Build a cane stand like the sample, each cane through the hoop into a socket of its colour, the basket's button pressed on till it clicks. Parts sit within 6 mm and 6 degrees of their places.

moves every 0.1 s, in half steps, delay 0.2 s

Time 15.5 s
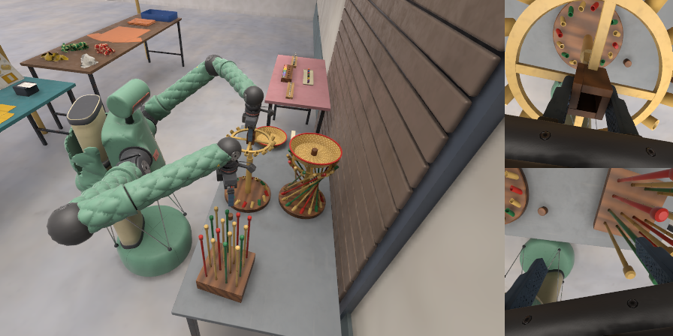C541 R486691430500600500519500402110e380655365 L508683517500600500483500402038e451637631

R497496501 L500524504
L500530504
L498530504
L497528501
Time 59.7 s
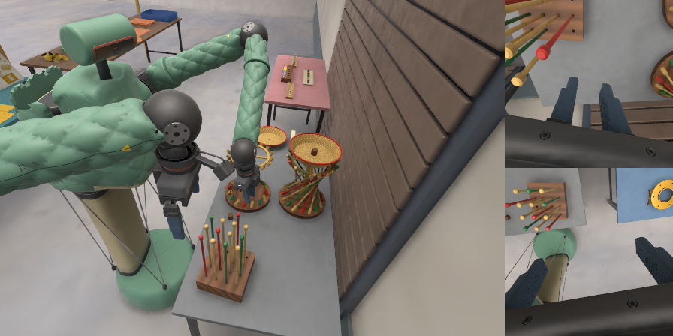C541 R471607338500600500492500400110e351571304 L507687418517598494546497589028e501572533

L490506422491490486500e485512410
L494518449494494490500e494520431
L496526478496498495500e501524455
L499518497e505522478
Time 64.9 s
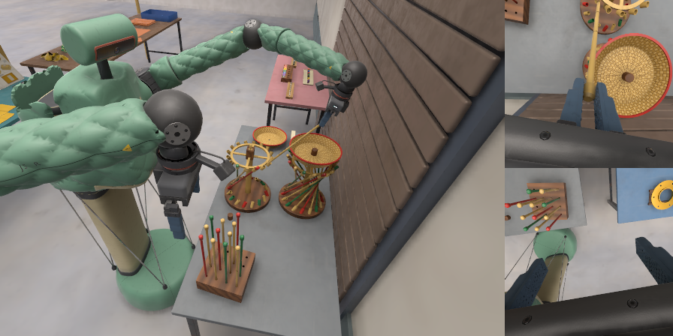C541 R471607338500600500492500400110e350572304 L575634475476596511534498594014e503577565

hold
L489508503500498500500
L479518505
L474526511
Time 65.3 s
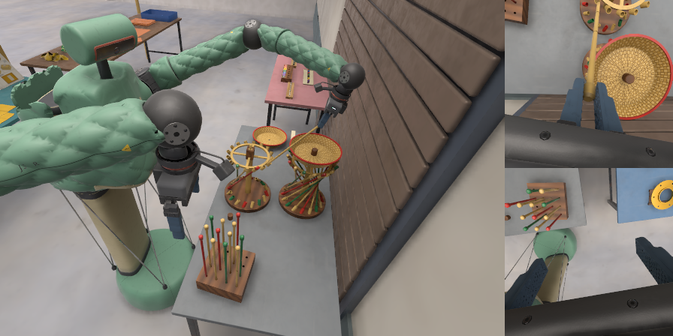C541 R471607338500600500492500400110e350572304 L574635475476596511534498594014e503577565

L470534513497500501500
L461554518
L450570521e505524525
L445580522
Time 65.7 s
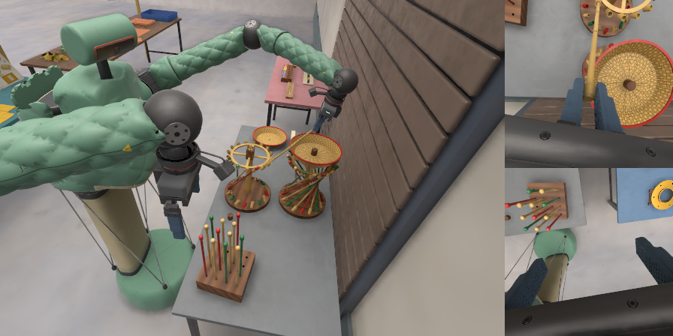C541 R471607338500600500492500400110e350572304 L569641476476596510533499594014e503579571

L443578521
L442582523
L444582524
L441586525
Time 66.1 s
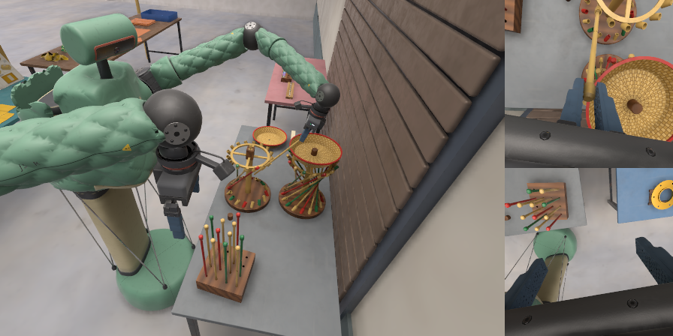C541 R471607338500600500492500400110e350572304 L559658481476596510533499594014e502583580

L442582523e506534519
L442582523e505530516
L441582525
L445576522
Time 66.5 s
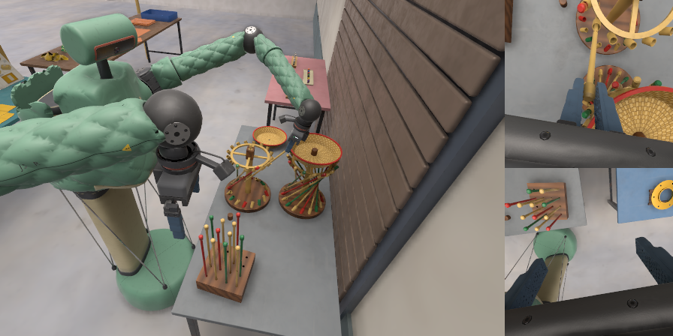C541 R471607338500600500492500400110e350572304 L547677485476596510533499594014e502589588

L447572522
L456560517
L468542512
L484520509
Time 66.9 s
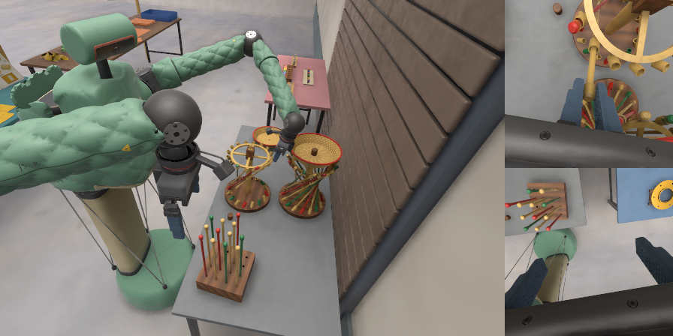C541 R471607338500600500492500400110e350572304 L535694490475596510533499594014e502596594

L493506505
hold
hold
L490510506
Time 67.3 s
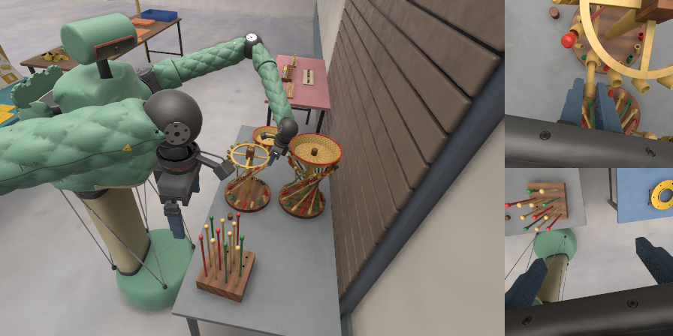C541 R471607338500600500492500400110e350572304 L531700492475596510533499594014e502599596

L482522508501500498500
L476528510e507512492
L477524508500500500514e506510494
L485516506
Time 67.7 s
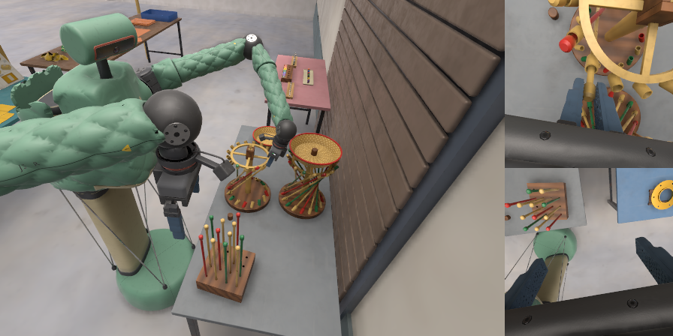C541 R471607338500600500492500400110e350572304 L529703492476597510533499594014e502600596

hold
hold
L498492504
L498470504
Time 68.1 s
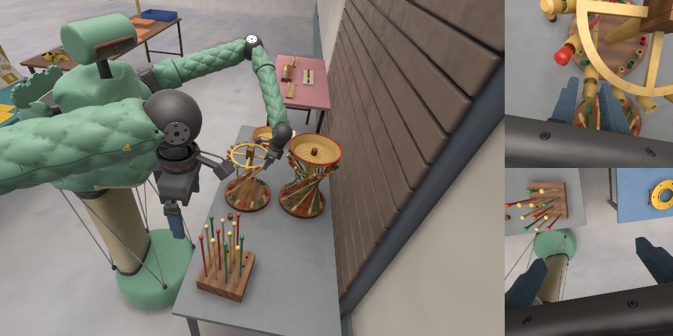C541 R471607338500600500492500400110e350572304 L527707493476596510533498594028e502600596

L497444501
L494434494
L490438485499500497500
L485454456497500494500e507476465
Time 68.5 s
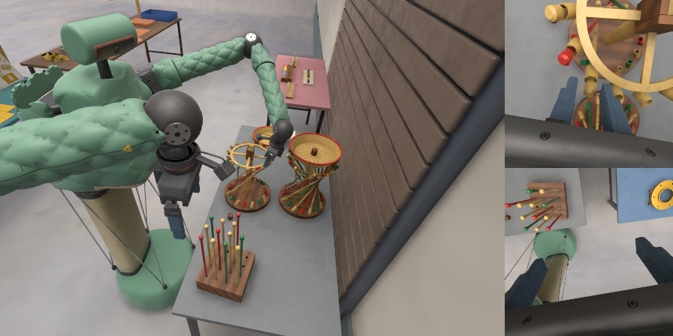C541 R471607338500600500492500400110e350572304 L527701493476597510533498594028e501598598

L479474425495500488500e519480440
L475484403494500485500e526484423
L473486394493500483500e525486416
L468488392493502483500e524484410
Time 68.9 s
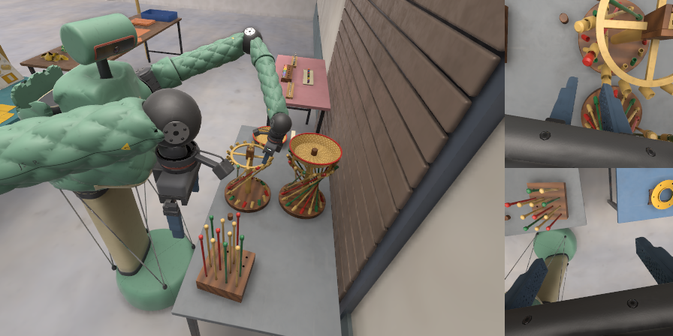C541 R471607338500600500492500400110e350572304 L524692484481598508533499594028e501591592

L463488396493502483500e521484407
L459484400493500483500e517484409
L454484400492500482500e512482406
L449486404492500482500e507478404
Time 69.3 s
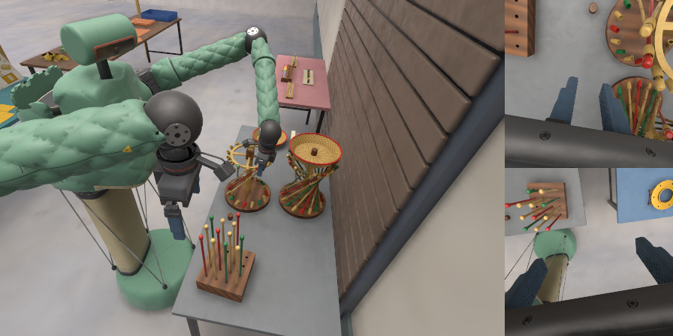C541 R471607338500600500492500400110e350572304 L517690460493600504534498594028e505586574

L443486408492500482500e503476402
L435486410493500483500e500476400
L430484412493502483500e493474399
L426486419493502483500e488472400
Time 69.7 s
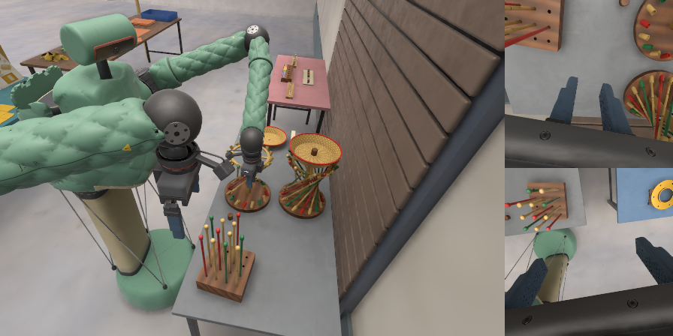C541 R471607338500600500492500400110e350571304 L507687439506600499533499594028e505580555

L423484424491500484500
L417484426491500484500
L419488431493500483500
L423498436495500484500
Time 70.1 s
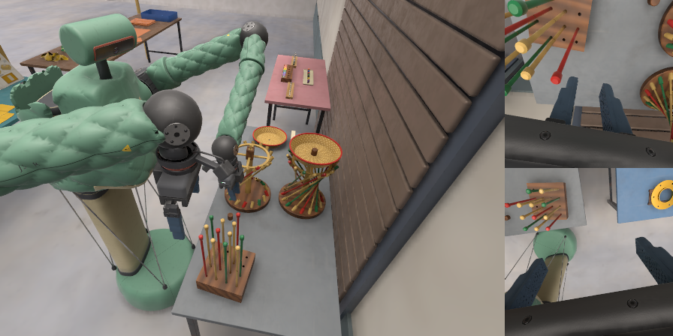C541 R471607338500600500492500400110e351571304 L491685420519598493534500594028e502572534

L434512446495500488500
L457524465495502493500e488510430
L481530485497502496500
L494518499
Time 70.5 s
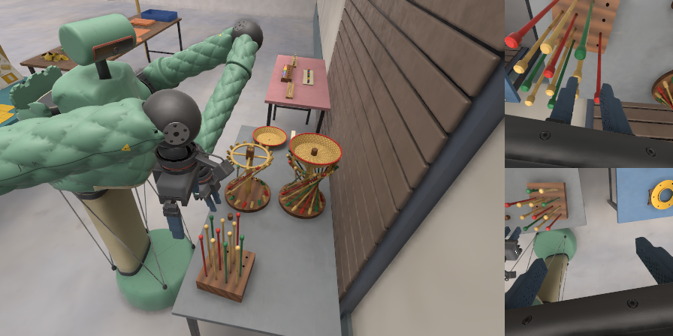C541 R471607338500600500492500400110e351571304 L475685406530595490534500594028e496567514

hold
hold
hold
hold
